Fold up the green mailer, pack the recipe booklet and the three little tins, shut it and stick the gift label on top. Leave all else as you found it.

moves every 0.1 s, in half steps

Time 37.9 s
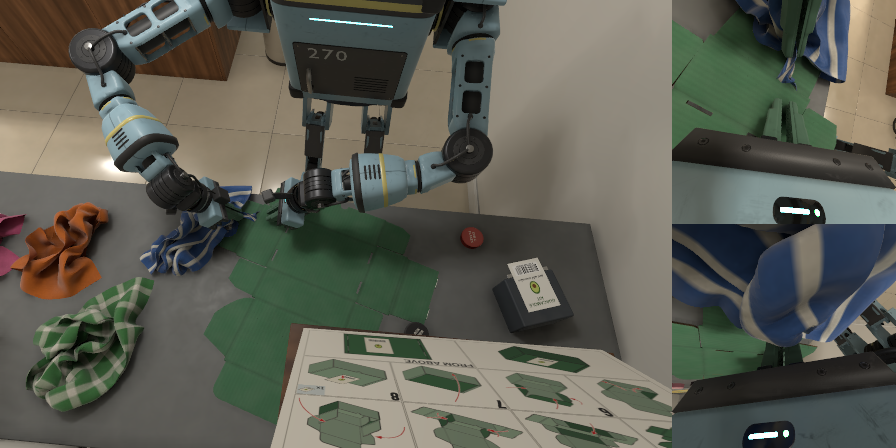C564 R443720362547587516464502593005e378649415 L461722363440579509502491600009e569663370

hold
hold
hold
hold
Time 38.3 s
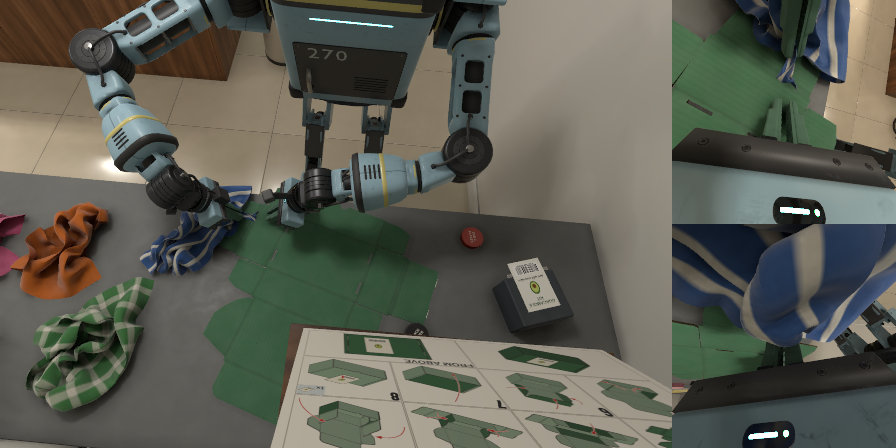C564 R443720362547587516464503593005e378649415 L461721363439579508502491600009e569663370

hold
hold
hold
hold
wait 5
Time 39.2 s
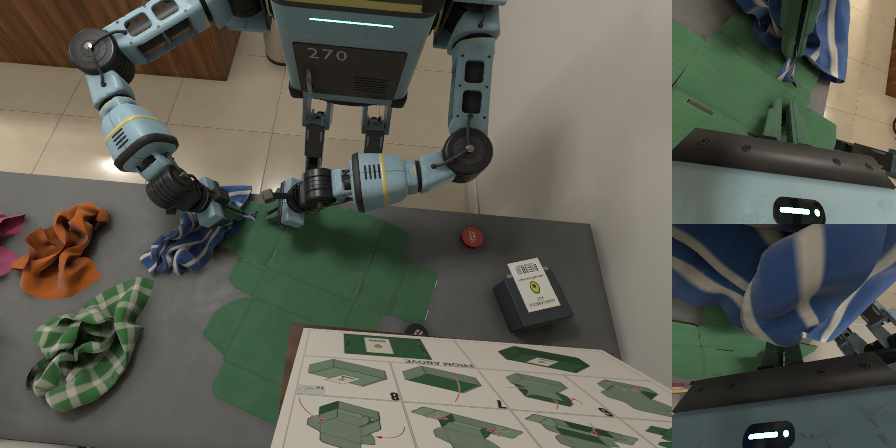C564 R443720362547587516464503593005e378649415 L461721363439579508502491600009e569663370

R492504503 L513522494
R507496503 L513508494e497484494
R512490500 L519486493
R514486498502500502490 L528468487501498492540
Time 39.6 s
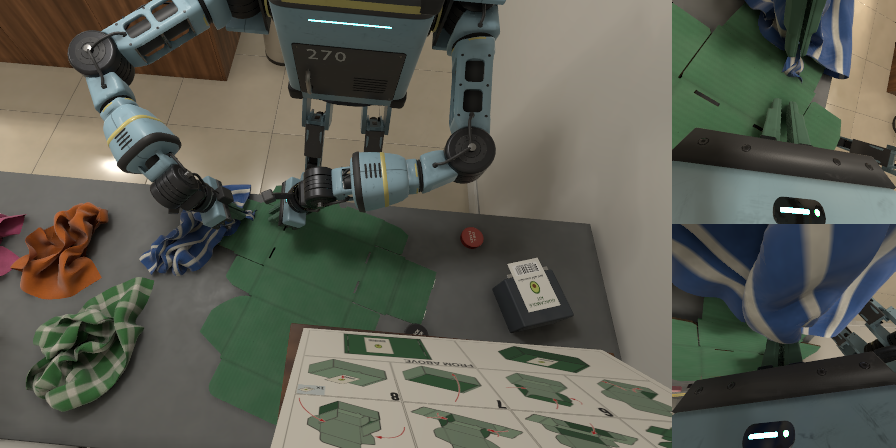C564 R445718362544588517463500593004e379648414 L463719362443581508501490600011e570660369

R519484495500512490500 L544468474498508498540
R519486495501524480500 L564486457496518501540
R519490493500532476500 L571498450496522501540
R521490492500532476500 L570500448494524501534
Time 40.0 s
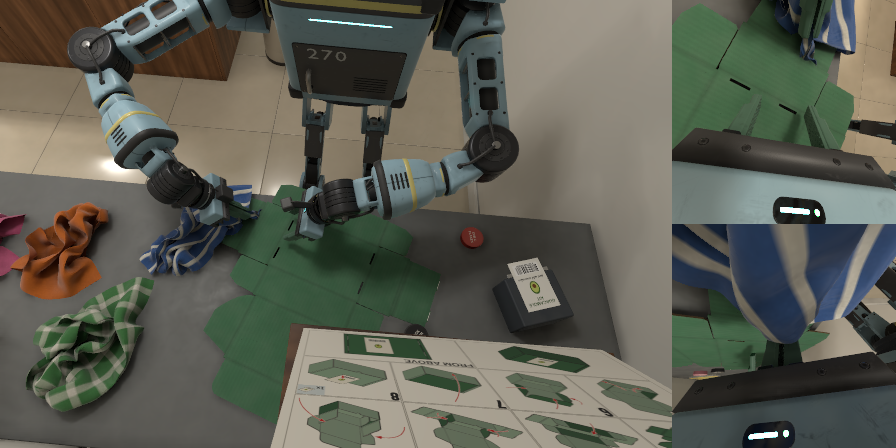C564 R450715360558581508481504598004e377649417 L477716352444582513513494599068e579658368

R523492492502532473500 L573502449494524501500
R525494492502532473500 L571506454494522501500e537500506
R527500491500532474500 L559522466494522501500e527508506
R527504491500532474500 L545536478494522501500e515518508
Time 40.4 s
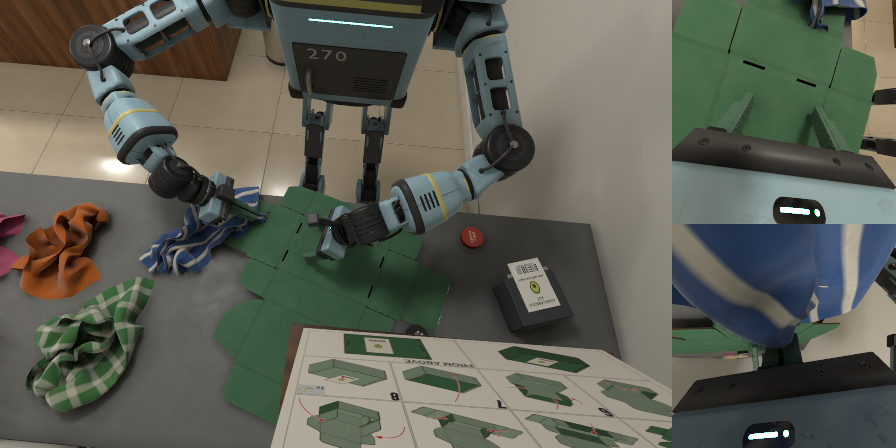C564 R455714359573568493505505600004e375652423 L490718343446582518530499596080e587658369

R525510492500532474500 L529544491496514501500e506522509
R523510490500532474500 L513532496e501516508
R523514492500532474500 L504522499e499510504
R523514494500530476500
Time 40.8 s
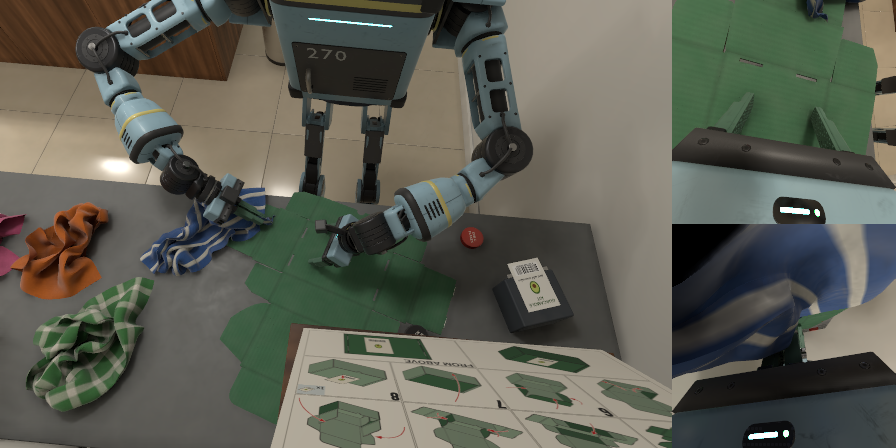C564 R459716357580554475529502596004e374657428 L493722342446582519534500594081e588662371

R523508494499518484500 L500516502
R523500494
R524486496
R522474496
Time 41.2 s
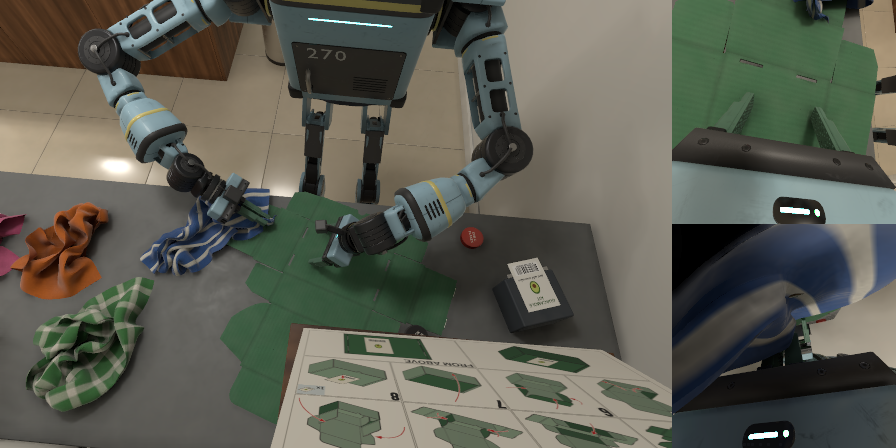C564 R462714356581550470534500594005e374658429 L493722342446582519534500594081e588662371

R521466494
R523466494e501480484
R519478495
R513492496500500498500
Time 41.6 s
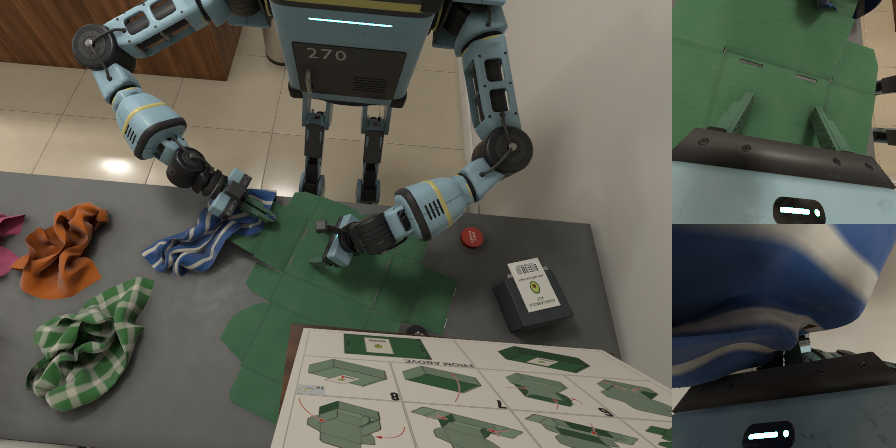C564 R464709355581550471534500594004e374654427 L493722342446582519534500594081e588662371

hold
R508500497
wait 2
R515488495503502508500 L500518502
R521474492507506517500 L500520502
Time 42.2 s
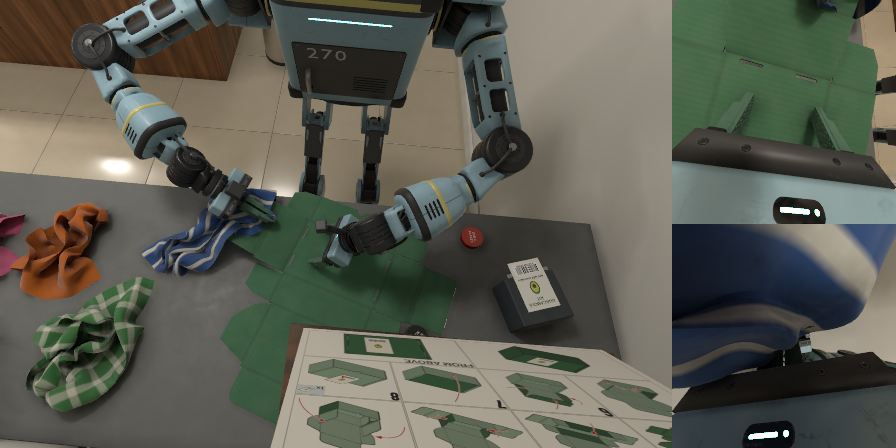C564 R465708355580552470535500594004e374653426 L493722342446582519534500594081e588662371

R529466489508504523500
R528470487508500525500
R528474483511500527500
R528476483510500527500
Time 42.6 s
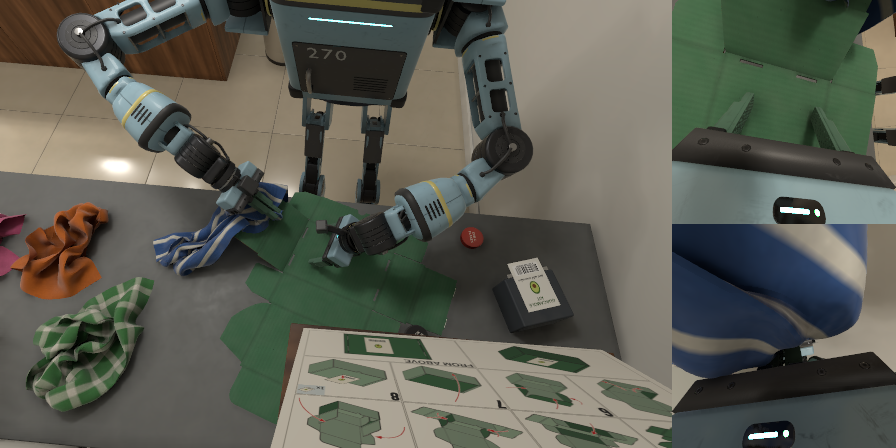C564 R470702354569568474536499593004e377641415 L493722342445581519534500594081e588662371

R524480484508500525500
R516486485506500523530
R508490488503500516500
hold
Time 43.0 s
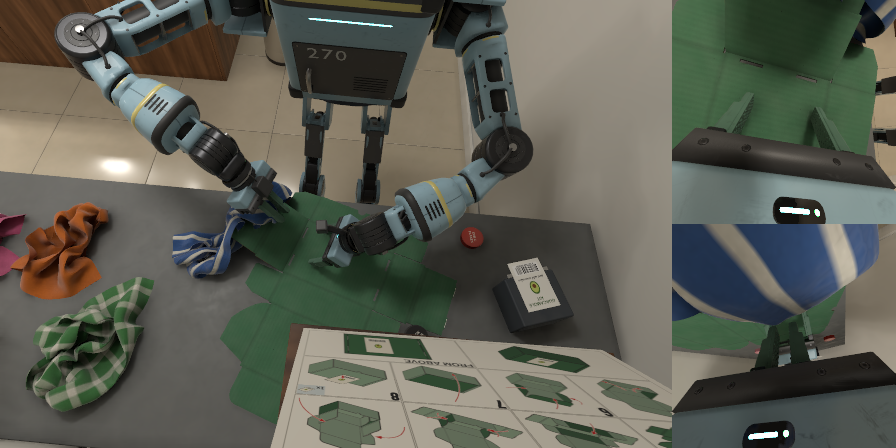C564 R475698352558579477536500593022e383634407 L493722342445581519534500594081e588662371

hold
R496498499
R482478503
R461460509
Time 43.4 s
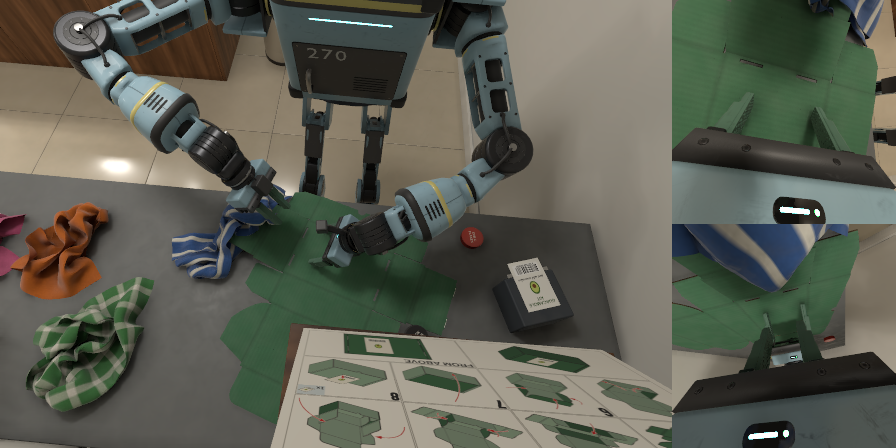C564 R473696352557579477537500593034e382634408 L493722342445581519534500594081e588662371

R429466514500500498500
R404484520499500496475
R394506522
R396520519500500498500e463510581
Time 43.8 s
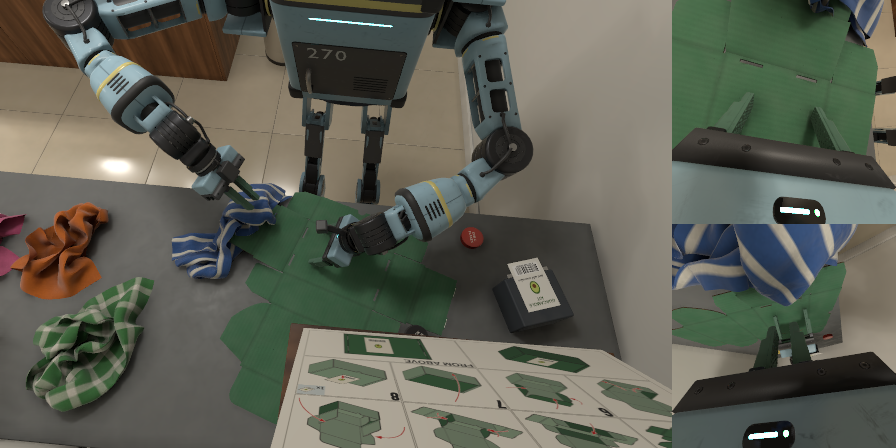C564 R455692356558578476537501593010e372634424 L493722342445581519534500594081e588662371

R399536517502500498500e473510569
R409544515499500496500
R443532510
hold
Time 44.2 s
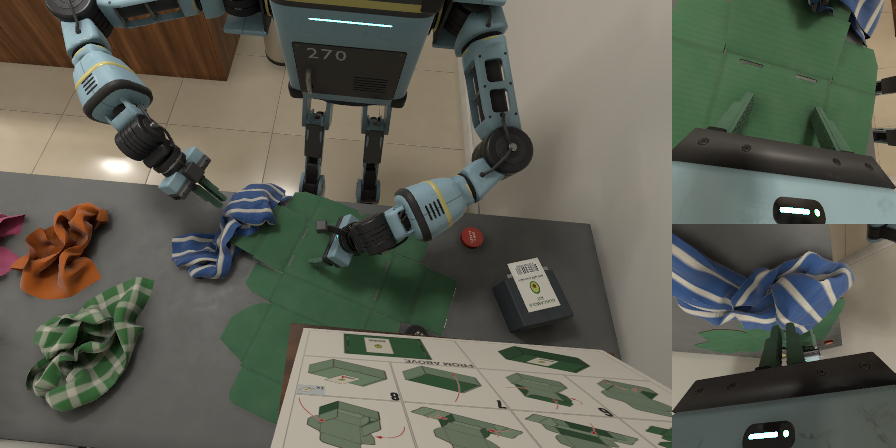C564 R437699360560576476537500593008e367637437 L493722342445581519534500594081e588662371

hold
hold
hold
hold
R499502496
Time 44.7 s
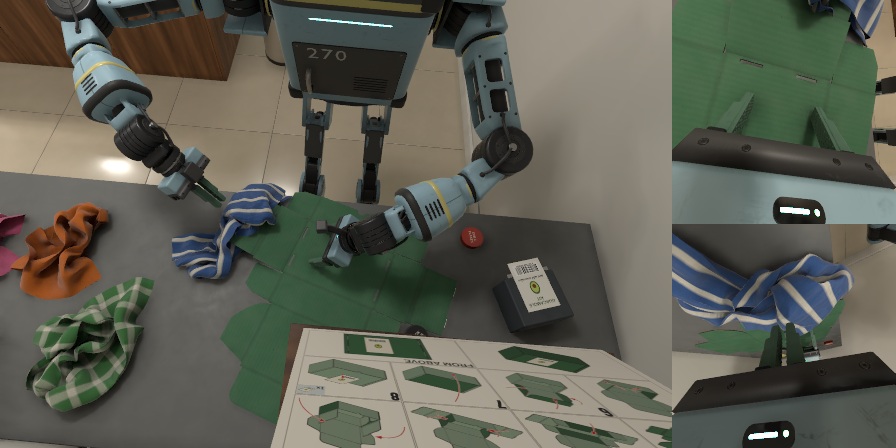C564 R437699360560576476537500593008e367637437 L493722342445581519534500594081e588662371

hold
R499502496
hold
hold
R490534500
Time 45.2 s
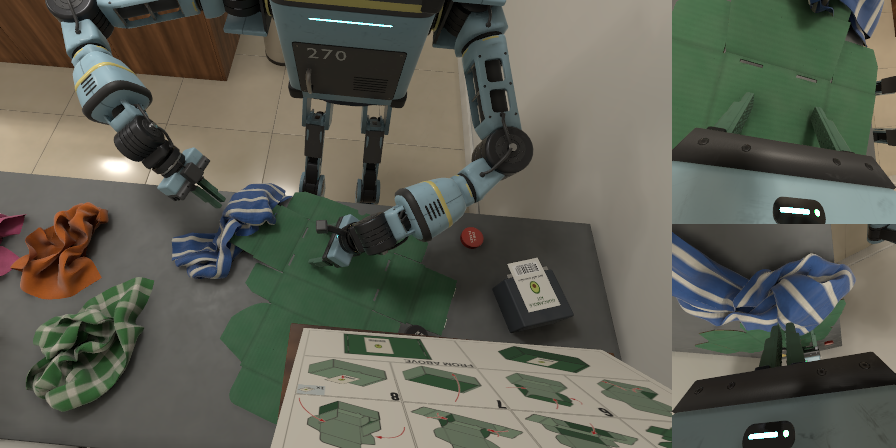C564 R437699359560576476537500593008e367637437 L493722342445581519534500594081e588662371

R482568503
R490586502
R509578494
R538556484e518514450
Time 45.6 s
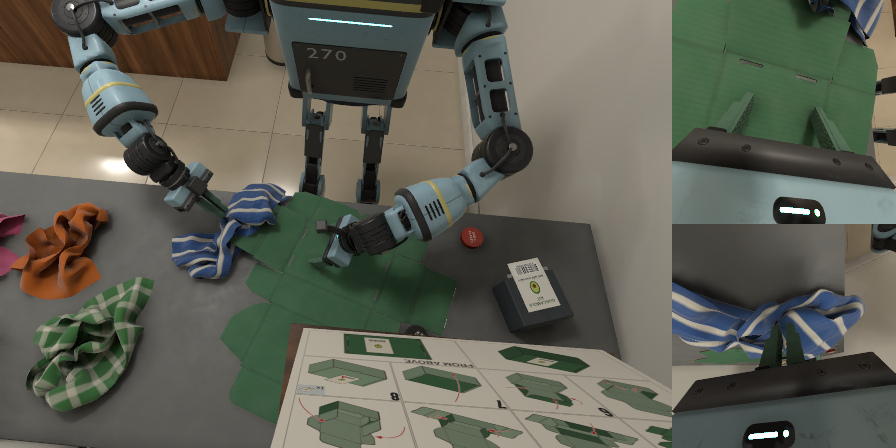C564 R436715359560576476537500593008e369642433 L493722342445581519534500594081e588662371

R559530474e523508441 L498516502
R564512471e525504443 L495496505
R555506477 L483472507500500500500
R532500487 L449462512503500506500
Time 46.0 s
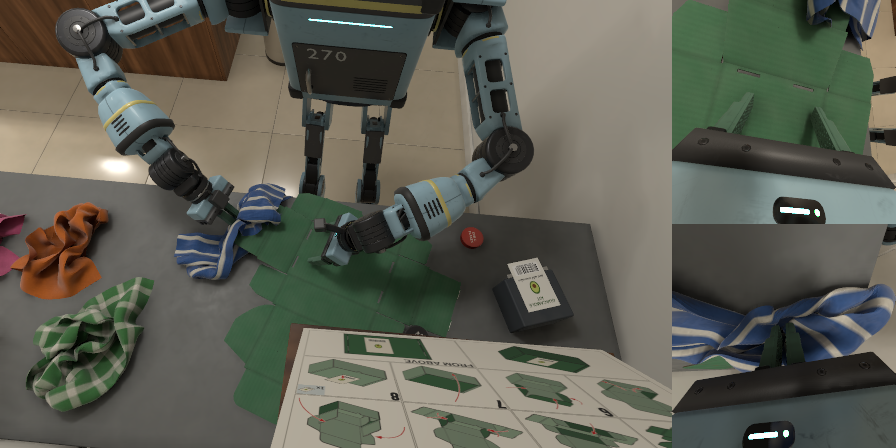C564 R448719354560576476537500593008e374643422 L492720343446582519534500594080e588660370

L418470518504500512500
L402478520507500515500e436508494
L408484517506500513500
R500498498 L437512512504498510500
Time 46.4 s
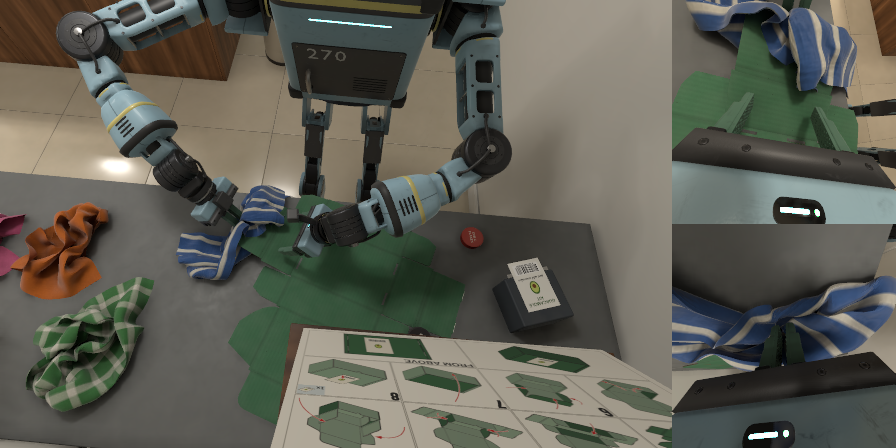C564 R449719354560576476537500593008e374643421 L473715347439576523534499594080e575662369

R502494498 L469540509
R504494499 L491552506
R506494499 L498544502
L500532502
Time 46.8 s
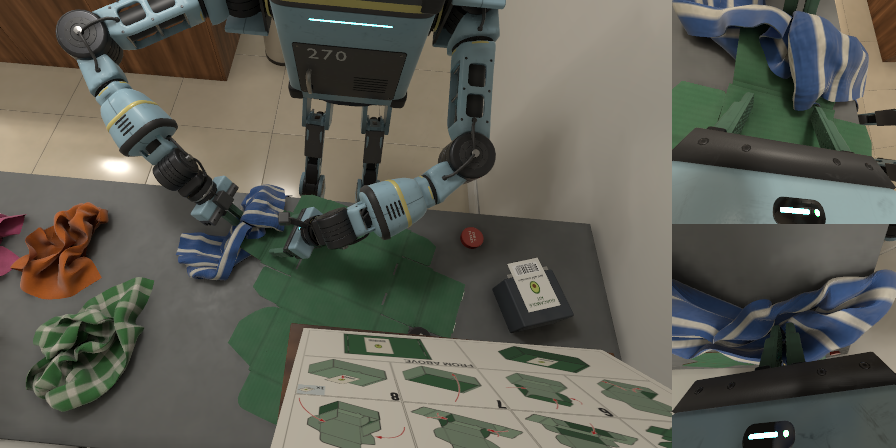C564 R450718353560576476537500593008e374642421 L469721348436573523533500594080e571667371

L502530502
hold
hold
L506500499
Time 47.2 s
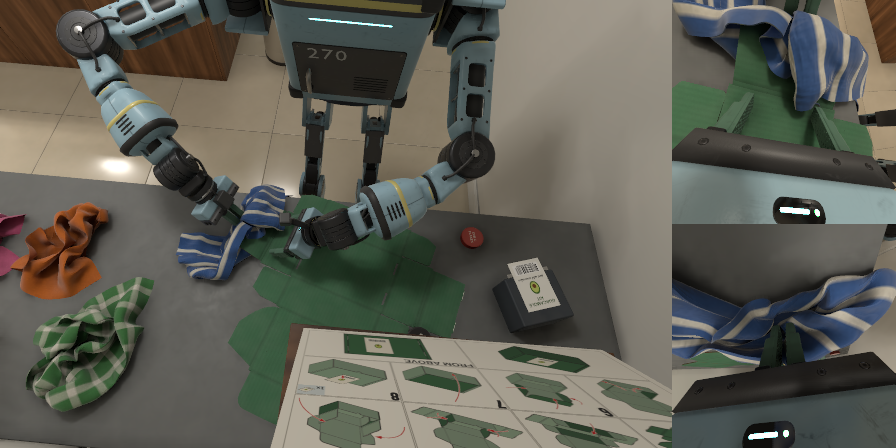C564 R450718353560576476537500593008e374642421 L469721348435573523533500594080e571667371

L510478496
L519478491
L529496489e520488497
L523528492
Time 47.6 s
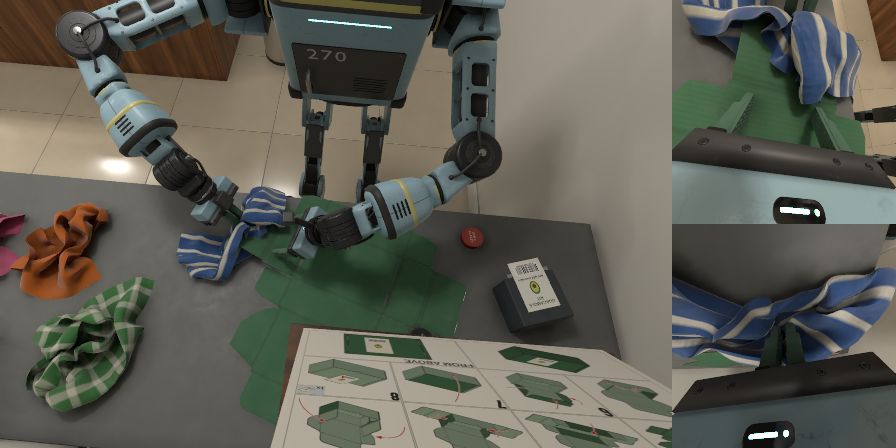C564 R450717353560576476537500593008e374642421 L473718347437574523533499594080e575665370

L510546496
L502540502
R502500498 L504528499
R509500494
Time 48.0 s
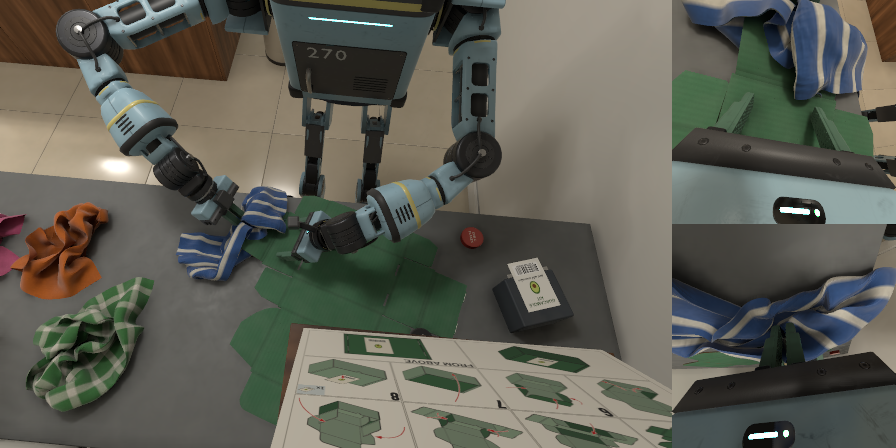C564 R450717353560576476537500593008e374642420 L473721346435573523533500594080e575667371

R518496489
R522492488 L504528501
R520488489
R522482486
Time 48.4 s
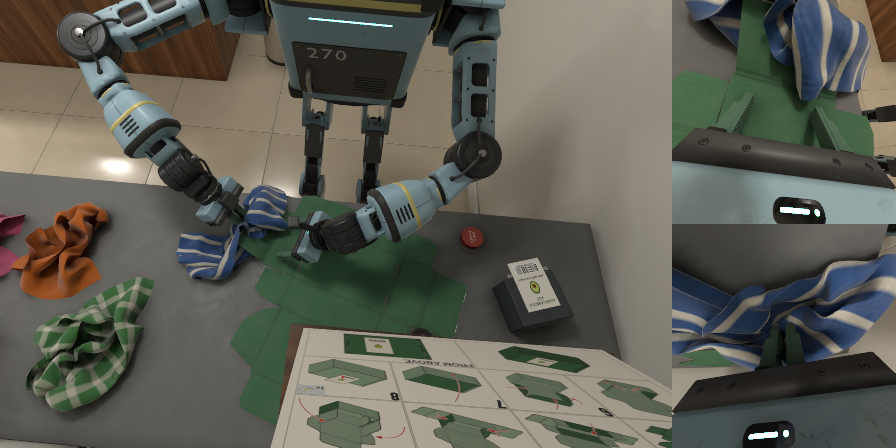C564 R454716352560576476537500593008e376642418 L473721346435573523533500594080e575667371

R526478486
R530480485
R532484485
R534486484
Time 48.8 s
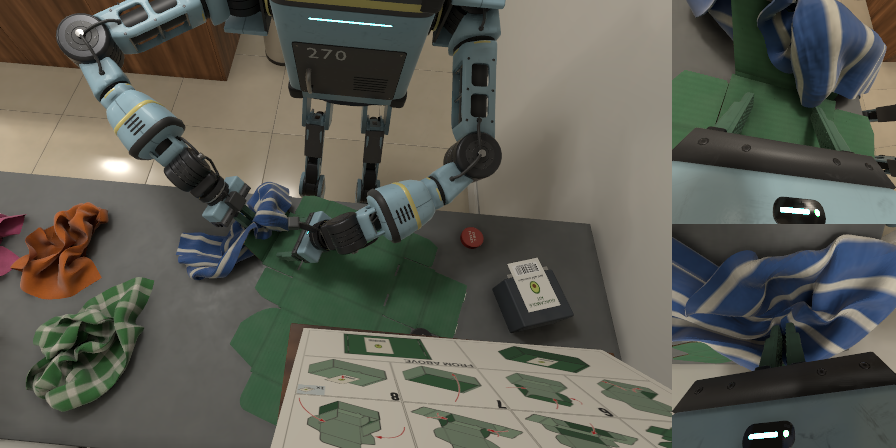C564 R459712350560577476537500593008e378640414 L473722346435573523533500594080e575667371

R532490485
R530496485
R528500485
R519500491
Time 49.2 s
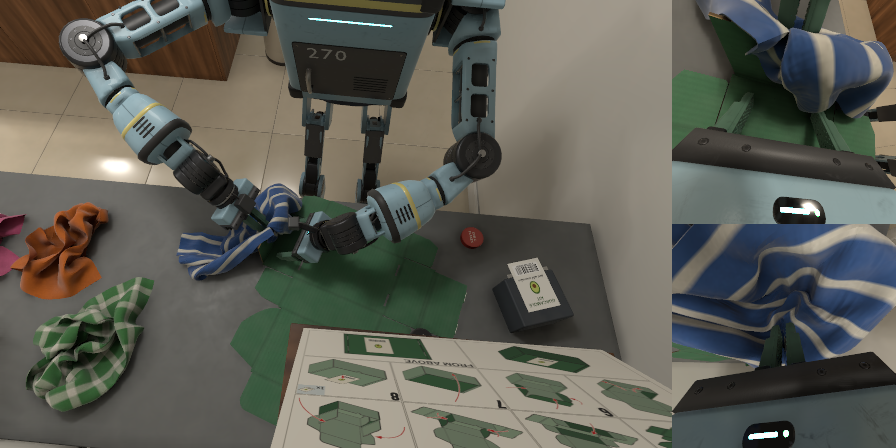C564 R465711348560577476537500593008e381640410 L474722346435573523533500594080e575667371

R509500494500500500500
hold
hold
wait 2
R505502495
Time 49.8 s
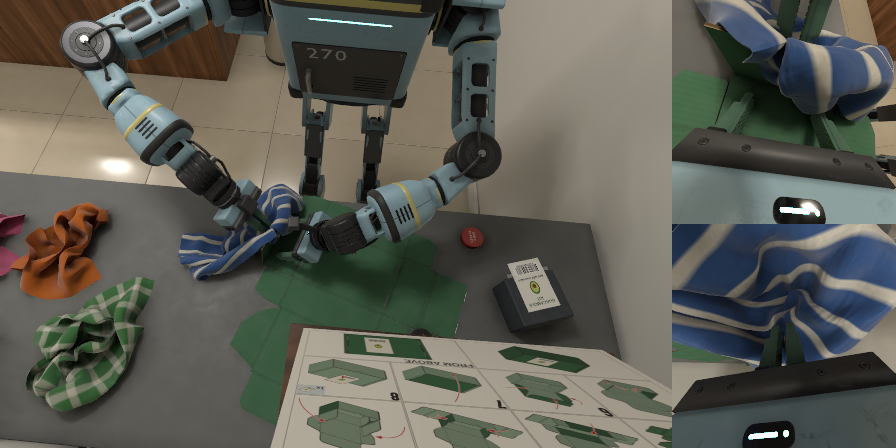C564 R465711347559577477537500593008e381640409 L474722346435573523533500594080e575667371

R515504491
R524508486e516498477
R530510485
R528512485
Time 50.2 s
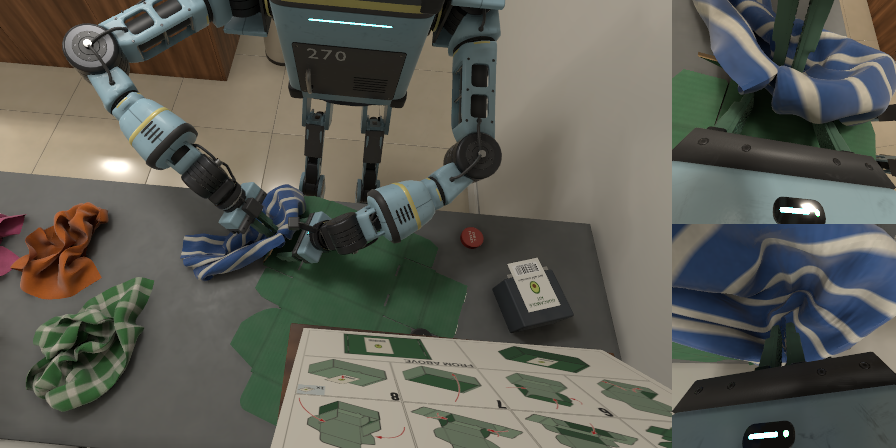C564 R469712346560577477537500593008e384640406 L474722346435573522533500594080e575667371

R524512488 L502522502
R522514488
hold
hold
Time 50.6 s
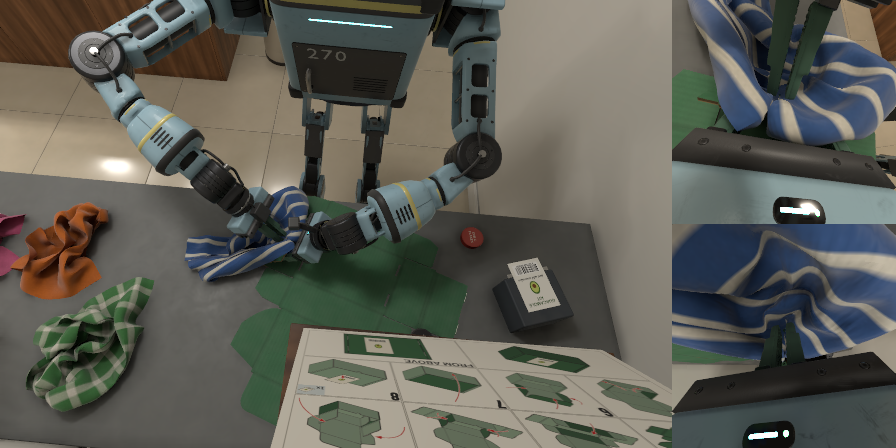C564 R472714344560577477537500593008e386641403 L474722346436573522533500594080e575667371

R504504497
hold
hold
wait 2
R486494502
